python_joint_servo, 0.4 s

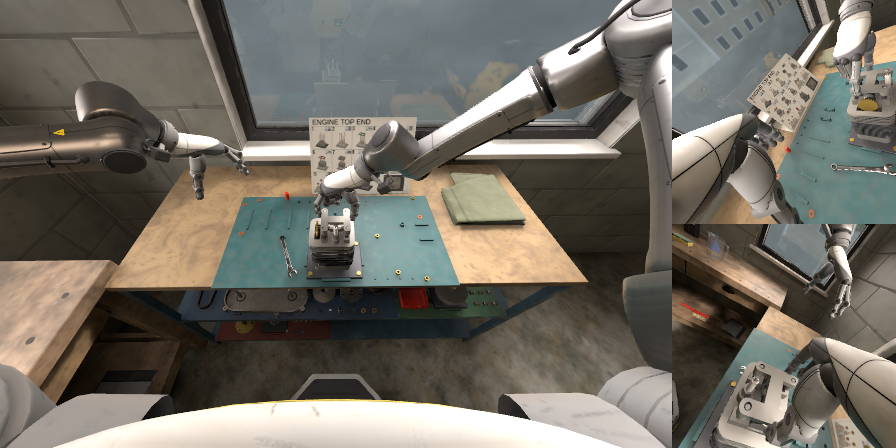R joints 108 46 -129 108 -4 12 101, 537 2 219, -7 3 -100, 17 99 2, 49, tips 11 6 134, 16 94 135, 7 48 68, -11 47 60. L joints 74 89 -76 129 77 -44 30, 580 287 297, 0 0 -100, -81 58 0, 104, tips 8 13 132, 25 -115 134, 7 -115 134, -11 -116 130. Torso joints 825. Base. Head 0 50. Camera 133 2 669, 64 0 -77, 0 -100 0
right.servo_j([1.889, 0.802, -2.250, 1.891, -0.063, 0.212, 1.762])
right.gripper.move(0.049)
right.move_thumb(0.011, 0.006, 0.134)
right.move_index(0.016, 0.094, 0.135)
right.move_middle(0.007, 0.048, 0.068)
right.move_ring(-0.011, 0.047, 0.060)
left.servo_j([1.296, 1.550, -1.328, 2.259, 1.346, -0.769, 0.521])
left.gripper.move(0.104)
left.move_thumb(0.008, 0.013, 0.132)
left.move_index(0.025, -0.115, 0.134)
left.move_middle(0.007, -0.115, 0.134)
left.move_ring(-0.011, -0.116, 0.130)
torso.move(0.825)
base.move(0.000, 0.000, 0.000)
head.move(-0.002, 0.873)

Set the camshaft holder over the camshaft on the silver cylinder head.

right.servo_j([1.865, 0.795, -2.246, 1.886, -0.066, 0.197, 1.752])
right.gripper.move(0.034)
right.move_thumb(0.011, 0.032, 0.132)
right.move_index(0.018, 0.068, 0.133)
